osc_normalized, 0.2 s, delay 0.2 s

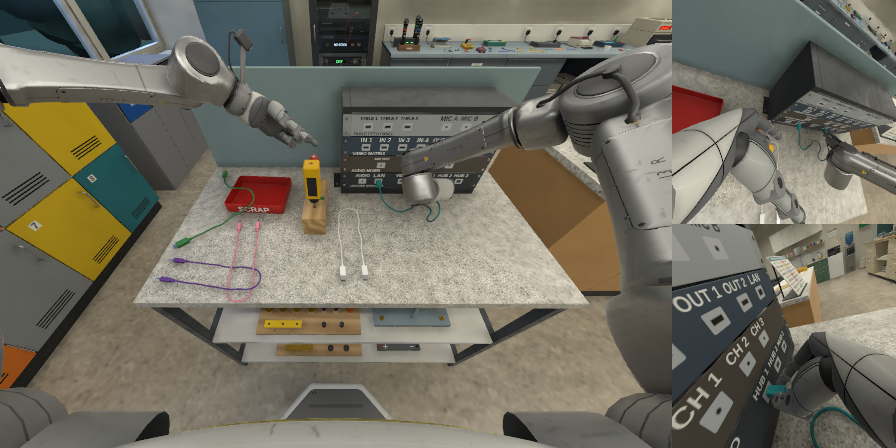R 753 -326 926, 80 -2 -59, -6 -100 -4, 5, tips 16 32 134, 18 58 136, 7 49 68, -11 47 60. L 620 59 1160, -31 -85 -43, -81 0 59, 71, tips 9 9 133, 17 -110 135, 6 -47 80, -11 -43 72. Base. Head 0 48. Camera 132 0 1411, 67 0 -74, 0 -100 0

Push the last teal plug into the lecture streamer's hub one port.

[-0.047, 0.001, 0.031, 0.000, 0.000, 0.000, 0.86, 0.000, 0.000, 0.000, 0.004, 0.010, 0.002, 0.000, 0.000, 0.000, 0.000, 0.000, 0.000, 0.017, 0.320, -0.051, 0.076, -0.109, 0.296, 0.10, 0.007, -0.035, -0.001, -0.003, 0.044, -0.002, 0.000, 0.000, 0.000, 0.000, 0.000, 0.000, 0.001, 0.000, 0.001, 0.000, 0.000]
